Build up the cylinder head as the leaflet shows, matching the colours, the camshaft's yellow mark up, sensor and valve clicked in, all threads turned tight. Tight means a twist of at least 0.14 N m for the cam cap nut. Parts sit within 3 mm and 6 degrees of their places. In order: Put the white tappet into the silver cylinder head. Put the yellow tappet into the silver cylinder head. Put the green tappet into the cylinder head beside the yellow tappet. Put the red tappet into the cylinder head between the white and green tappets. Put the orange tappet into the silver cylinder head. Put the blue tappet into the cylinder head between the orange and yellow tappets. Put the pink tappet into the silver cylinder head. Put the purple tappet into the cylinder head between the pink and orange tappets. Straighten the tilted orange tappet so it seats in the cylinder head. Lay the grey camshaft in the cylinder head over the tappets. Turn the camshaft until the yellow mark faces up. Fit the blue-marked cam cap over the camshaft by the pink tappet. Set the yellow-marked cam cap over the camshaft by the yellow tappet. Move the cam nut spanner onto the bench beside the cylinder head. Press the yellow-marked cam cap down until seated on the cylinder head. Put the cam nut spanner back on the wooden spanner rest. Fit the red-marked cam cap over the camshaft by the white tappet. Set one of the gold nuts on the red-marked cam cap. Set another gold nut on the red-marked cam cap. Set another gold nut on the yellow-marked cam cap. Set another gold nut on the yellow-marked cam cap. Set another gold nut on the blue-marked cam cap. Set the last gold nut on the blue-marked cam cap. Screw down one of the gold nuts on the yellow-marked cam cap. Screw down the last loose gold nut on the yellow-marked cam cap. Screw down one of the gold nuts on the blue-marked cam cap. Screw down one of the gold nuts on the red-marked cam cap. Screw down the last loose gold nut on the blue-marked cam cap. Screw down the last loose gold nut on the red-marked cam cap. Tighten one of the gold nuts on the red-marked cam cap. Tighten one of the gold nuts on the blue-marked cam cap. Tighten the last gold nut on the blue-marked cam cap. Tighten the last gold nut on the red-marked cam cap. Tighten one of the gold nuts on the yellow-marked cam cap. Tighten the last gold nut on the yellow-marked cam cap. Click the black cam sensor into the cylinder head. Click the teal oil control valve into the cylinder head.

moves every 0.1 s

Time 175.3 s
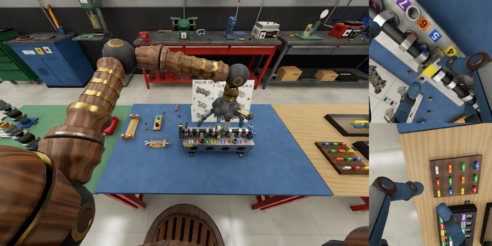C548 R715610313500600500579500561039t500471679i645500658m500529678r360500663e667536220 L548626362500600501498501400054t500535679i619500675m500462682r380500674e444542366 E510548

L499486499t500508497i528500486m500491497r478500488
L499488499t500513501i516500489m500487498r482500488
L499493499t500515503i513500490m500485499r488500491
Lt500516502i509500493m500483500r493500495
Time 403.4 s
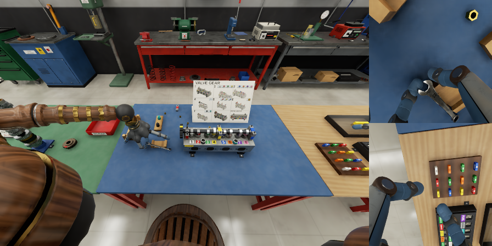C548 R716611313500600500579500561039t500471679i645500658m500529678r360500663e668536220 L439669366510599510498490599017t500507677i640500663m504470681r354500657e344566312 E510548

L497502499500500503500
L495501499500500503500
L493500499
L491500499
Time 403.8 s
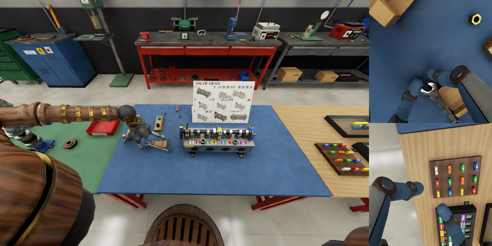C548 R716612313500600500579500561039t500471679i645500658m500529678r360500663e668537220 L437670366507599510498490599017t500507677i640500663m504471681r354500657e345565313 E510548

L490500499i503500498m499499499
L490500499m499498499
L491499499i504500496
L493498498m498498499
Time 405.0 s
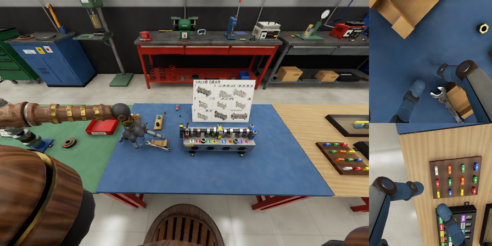C548 R716610313500600500579500561039t500471679i645500658m500529678r360500663e668536220 L432666365507599510498490599026t500520679i641500662m500474679r354500657e343562308 E510548

L499485498500501500500i505500496
L502483498499502501500i505500496
L509484495498507502500
L517489491497511503500
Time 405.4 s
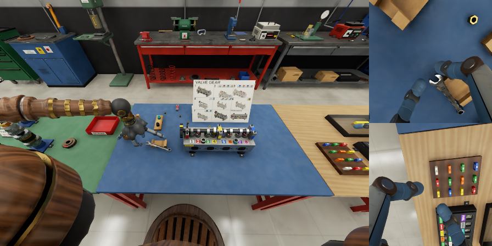C548 R716610313500600500579500561039t500471679i645500658m500529678r360500663e668536220 L435660363505600508506492599028t500524679i645500659m500476679r354500657e344557310 E510548

L522494490496512503500
L523497491496512503500i502500498
L523500491497511503500
L523501492497510502500e520498528
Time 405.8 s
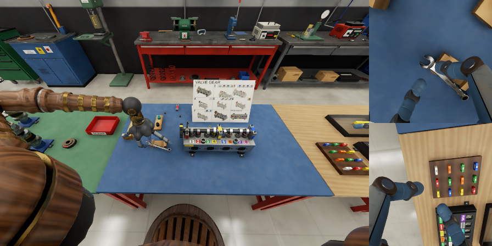C548 R716610313500600500579500561039t500471679i645500658m500529678r360500663e668536220 L445659359501600502523498597028t500524679i644500660m500476679r354500657e351555321 E510548

L522502493497507501500i503500497
L519503495498505501500
L513505497
L507506499
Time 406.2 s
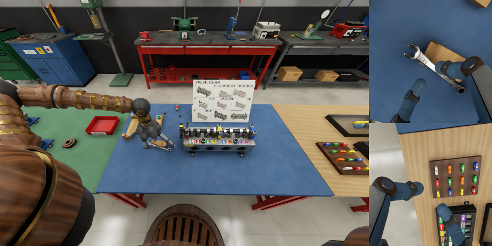C548 R716610313500600500579500561039t500471679i645500658m500529678r360500663e667536220 L453661357500600500529500596028t500524679i644500660m500476679r354500657e358555330 E510548

L502504500
hold
L499500499
hold
hold
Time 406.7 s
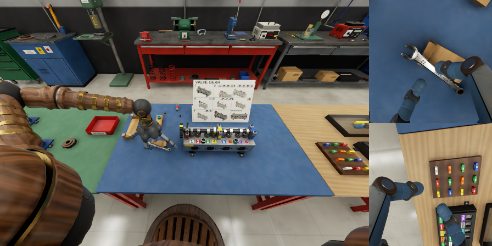C548 R716610313500600500579500561039t500471679i645500658m500529678r360500663e668536220 L453661358500600500529500596028t500524679i644500660m500476679r354500657e358557331 E510548

L500503499
L501507499500499500500
L501510500
L501512500501499499500
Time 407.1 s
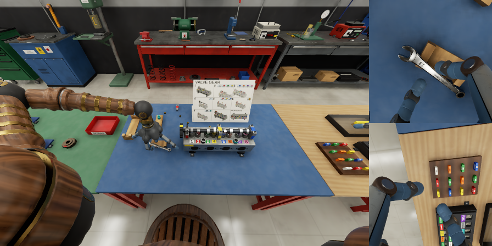C548 R716610313500600500579500561039t500471679i645500658m500529678r360500663e668536220 L454665358500600500528500596028t500524679i644500660m500476679r354500657e359559332 E510548

L500511499
L499508499
L499504500
hold
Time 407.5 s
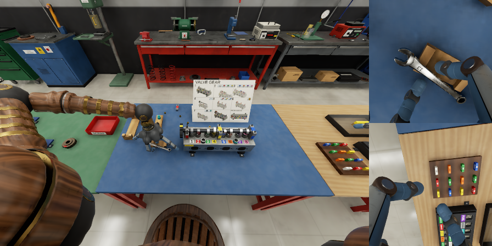C548 R716610313500600500579500561039t500471679i645500658m500529678r360500663e668536220 L454668358501600500528499596028t500524679i644500660m500476679r354500657e359562332 E510548

L499500499
hold
Lt500497500i502500498m500503500
Lt500495500m500505500
Lt500495500m500505500
Lt500495500m500506500
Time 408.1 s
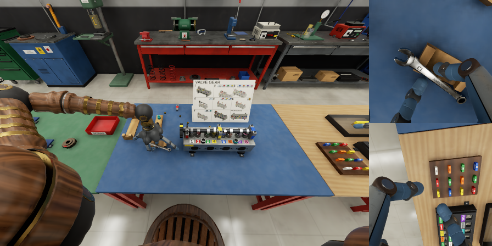C548 R716610313500600500579500561039t500471679i645500658m500529678r360500663e668536220 L454668358501600500528499596020t500519679i643500661m500480679r354500657e359562332 E510548

Lt500495500m500506500
Lt500495500m500506500
Lt500495500m500506500
Lt500497498m500506497
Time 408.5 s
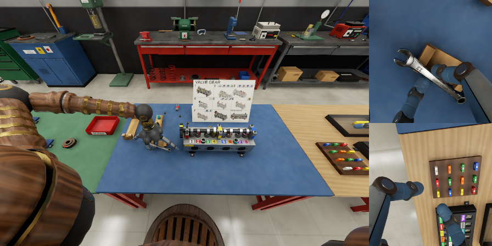C548 R716610313500600500579500561039t500471679i645500658m500529678r360500663e668536220 L454668358501600500528499596011t500515680i643500661m500485680r354500657e359562332 E510548

Lt500490493i500500499m500517489r506500505
Lt500482488i496500503m500527481r507500506
Lt500480487i493500505m500528480r508500506
Li494500504r508500506
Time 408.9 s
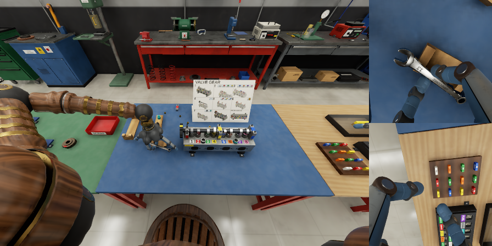C548 R716610313500600500579500561039t500471679i645500658m500529678r360500663e668536220 L454668358501600500528499596007t500514678i635500667m500487678r360500662e359562332 E510548

Li496500503r508500506
Lr508500505
Li501500499r508500505
L499498499r508500505
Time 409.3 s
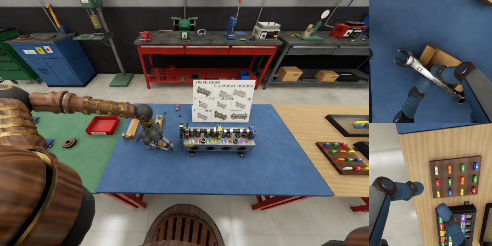C548 R716610313500600500579500561039t500471679i645500658m500529678r360500663e668536220 L454668358501600500528499596007t500514678i629500671m501487678r370500669e359562332 E510548

L499496499r508500505
L499494500r509500505
L498493500499500498500r509500504
L498492499499500497500
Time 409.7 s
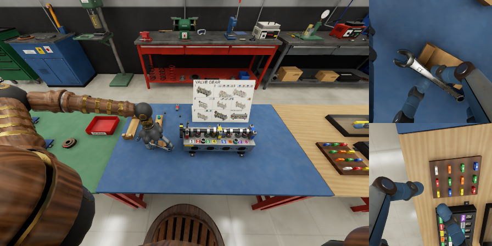C548 R716610313500600500579500561039t500471679i645500658m500529678r360500663e668536220 L454666358502600500528500596007t500514678i624500674m501487678r380500675e358561331 E510548

L498492500499499496500
L498493500499499496500i505500497r502500501
L498494500499498496500
L499496500
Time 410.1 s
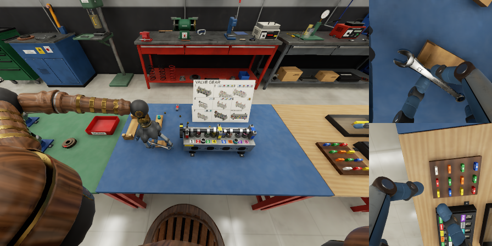C548 R716610313500600500579500561039t500471679i645500658m500529678r360500663e668536220 L454663358507600498526500597007t500514678i627500672m501487678r384500676e355561327 E510548

hold
hold
hold
L498498502500496499500
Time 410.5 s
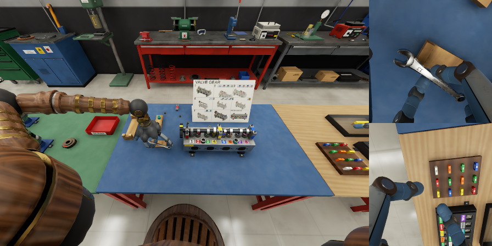C548 R716610313500600500579500561039t500471679i645500658m500529678r360500663e668536220 L454663358508600498526500597007t500514678i629500671m501487678r384500677e354561326 E510548

L498498504500492499500
L498499505500490499500
L499500506500490500500
L499502506500490500500
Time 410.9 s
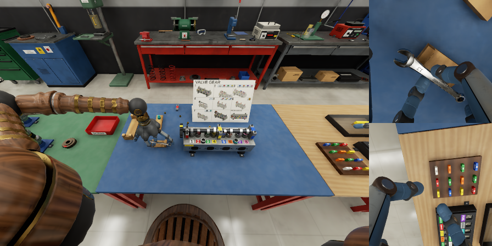C548 R716610313500600500579500561039t500471679i645500658m500529678r360500663e668536220 L454662361509600499512500599007t500514678i629500671m501487678r384500677e354562326 E510548

L499503505500492500500
L498503503500494500500
L498503501
L498504500501498500500
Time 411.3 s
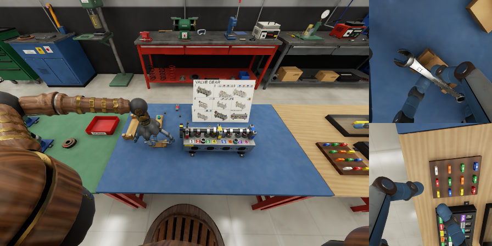C548 R716610313500600500579500561039t500471679i645500658m500529678r360500663e668536220 L454664362509600500503500600007t500514678i629500671m501487678r384500677e354564326 E510548

L499504500
L499504499
L499504499
L499503499m499527482
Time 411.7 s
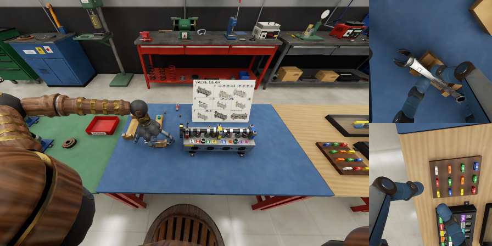C548 R716610313500600500579500561039t500471679i645500658m500529678r360500663e668536220 L453666362508600501502499600007t500514678i629500671m501487678r384500677e354565326 E510548

L500502499
L500502499
hold
hold
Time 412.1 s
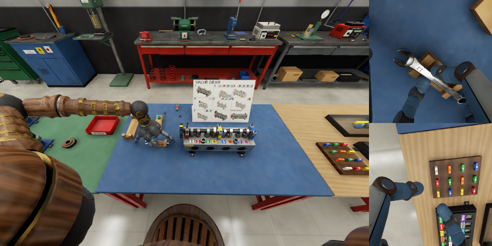C548 R716610313500600500579500561039t500471679i645500658m500529678r360500663e668536220 L454667362509600501502499600007t500514678i629500671m500487678r384500677e354566326 E510548

hold
Lt500490494m500514492
Lt500499500m500501500
L499500500t500501500m500499500
Lt500502500m500499500
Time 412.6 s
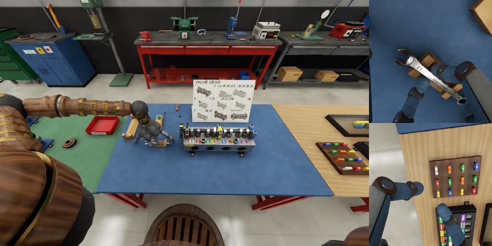C548 R716610313500600500579500561039t500471679i645500658m500529678r360500663e668536220 L454667363509600501502499600012t500516679i629500671m500485680r384500677e354566326 E510548

Lt500502499m500499499
Lt500502499m500498499
Lt500508500i507500495m500491499r487500494
Lt500513501i511500491m500486500r479500489
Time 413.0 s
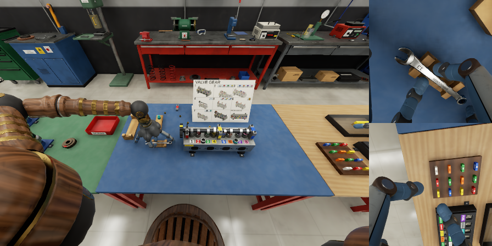C548 R716610313500600500579500561039t500471679i645500658m500529678r360500663e668536220 L454667363509600501502499600022t500522678i632500669m500480678r378500674e354566327 E510548

Lt500510501i510500492r480500488
Li509500493r486500490
Li508500493r490500492
Li509500493r492500493
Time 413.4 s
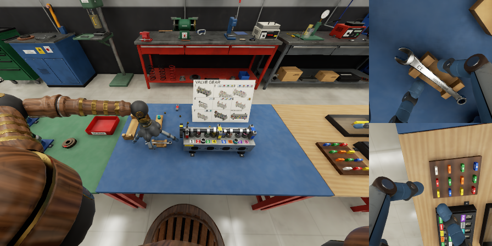C548 R716610313500600500579500561039t500471679i645500658m500529678r360500663e668536220 L454667363509600501502499600039t500529679i639500664m500470679r358500661e354566326 E510548

Li508500493
Li508500493r497500497
L498498499i505500496
L498494499500500501500i501500499
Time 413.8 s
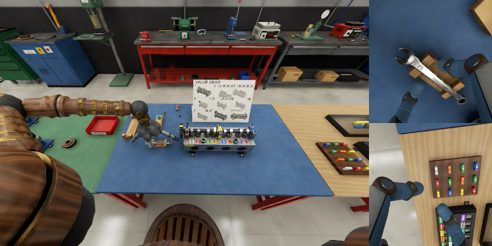C548 R716610313500600500579500561039t500471679i645500658m500529678r360500663e668536220 L453667363508600501502499600039t500529679i646500658m500470679r355500658e354566326 E510548

L498489499500500502500
L498485500500500503500
L497483500500500504500
L497482500499500504500
